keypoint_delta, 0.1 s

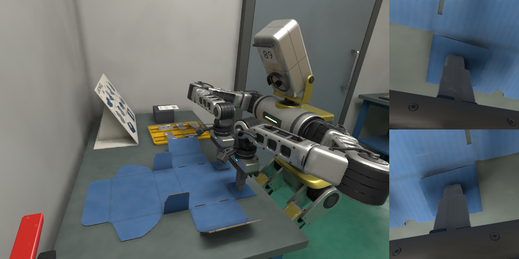R 111 448 736, 0 100 0, -30 0 95, 0. L 159 448 582, 0 100 0, -30 0 95, 0. Base. Camera 1269, 1 39 92, 100 -3 0

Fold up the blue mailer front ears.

R498488508500500499500500499 L502489493501500501501500501 B500500500
